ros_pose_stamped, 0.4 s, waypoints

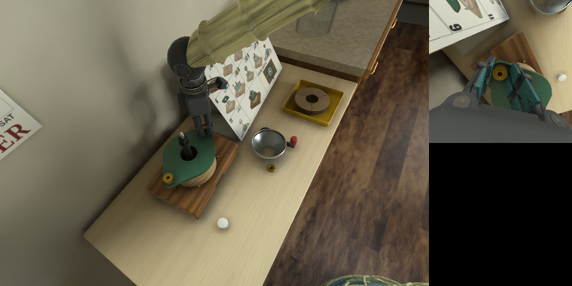R 857 -118 143, 0 -1 -100, -73 69 -1, 33. Camera 525 183 675, 41 -41 -82, -80 -58 -12
pose: {position: {x: 0.8572, y: -0.1179, z: 0.1426}, orientation: {x: 0.396, y: -0.918, z: 0.005, w: 0.001}}
gripper: {position: 0.0328}

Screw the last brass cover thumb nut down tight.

pose: {position: {x: 0.8576, y: -0.1185, z: 0.1417}, orientation: {x: 0.742, y: -0.670, z: 0.003, w: 0.002}}
